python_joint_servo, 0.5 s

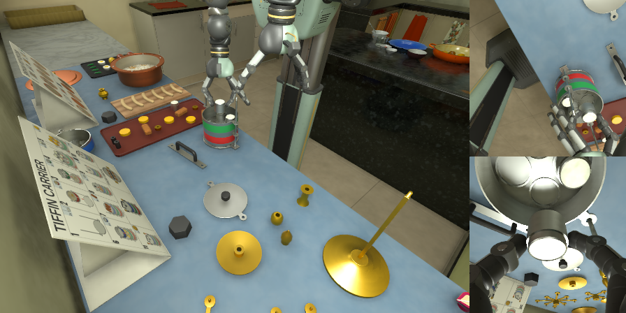R joints 105 13 -114 117 -57 -8 56, 446 30 1039, 18 19 -97, -71 71 0, 36, tips 0 -28 145, 23 92 138, 0 26 146, -23 97 134. L joints 135 46 -126 123 -73 24 -53, 449 245 1181, -1 0 -100, 83 -56 0, 126, tips 0 86 139, 23 -84 140, 0 -84 140, -23 -84 140. Torso joints 864. Base. Camera 937 600 1456, -53 -53 -67, -72 69 2
right.servo_j([1.836, 0.225, -1.993, 2.034, -0.986, -0.144, 0.978])
right.gripper.move(0.036)
right.move_thumb(0.000, -0.028, 0.145)
right.move_index(0.023, 0.092, 0.138)
right.move_middle(0.000, 0.026, 0.146)
right.move_ring(-0.023, 0.097, 0.134)
left.servo_j([2.355, 0.795, -2.198, 2.140, -1.265, 0.427, -0.920])
left.gripper.move(0.126)
left.move_thumb(0.000, 0.086, 0.139)
left.move_index(0.023, -0.084, 0.140)
left.move_middle(0.000, -0.084, 0.140)
left.move_ring(-0.023, -0.084, 0.140)
torso.move(0.864)
base.move(0.000, 0.000, 0.000)

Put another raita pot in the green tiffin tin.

right.servo_j([1.827, 0.219, -2.005, 2.024, -0.976, -0.152, 0.971])
right.gripper.move(0.021)
right.move_thumb(0.000, -0.025, 0.144)
right.move_index(0.023, 0.092, 0.137)
right.move_middle(0.000, 0.020, 0.146)
left.servo_j([2.355, 0.796, -2.198, 2.141, -1.265, 0.427, -0.921])
left.move_thumb(0.000, 0.086, 0.138)
left.move_index(0.023, -0.085, 0.140)
